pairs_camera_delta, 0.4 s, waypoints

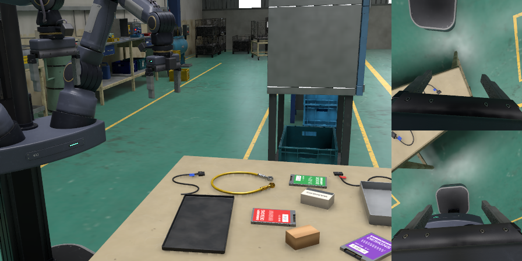R -373 -127 1158, 3 96 27, -65 22 -72, 110. L -103 -129 1420, 3 96 27, 65 -22 72, 110. Base. Camera 1249, -3 -96 -27

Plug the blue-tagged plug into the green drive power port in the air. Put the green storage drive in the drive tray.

R: position x=+1 y=+0 z=+0 rotation rx=-0.1 ry=+0.0 rz=+0.0 | L: position x=+1 y=+0 z=+0 | base forward=+7 left=+95 turn_left=-6.9
